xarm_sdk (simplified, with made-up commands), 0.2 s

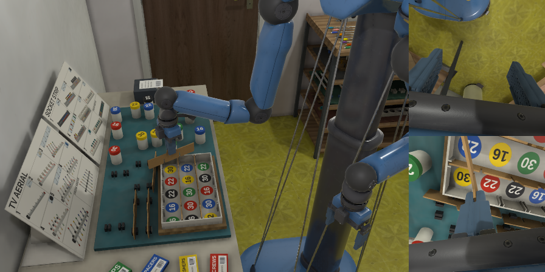R 387 -385 141, 1 -1 -100, 8 100 0, 2. L 170 211 117, 0 0 -100, 5 100 0, 94. Base. Camera 885 564 1042, -44 -65 -62, -81 58 -3
right.set_servo_cartesian([387.3, -384.6, 141.0, -179.7, 0.4, 175.4])
right.set_gripper_position(20)
left.set_servo_cartesian([169.7, 210.6, 116.8, -180.0, -0.2, 176.9])
left.set_gripper_position(850)
base.move(0.0, 0.0, 0.0)

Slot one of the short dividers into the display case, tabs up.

right.set_servo_cartesian([360.7, -365.8, 139.8, -180.0, 0.0, 159.4])
right.set_gripper_position(2)
left.set_servo_cartesian([169.5, 210.7, 116.8, -179.9, -0.2, 176.9])
base.move(-0.1, 0.0, 0.0)
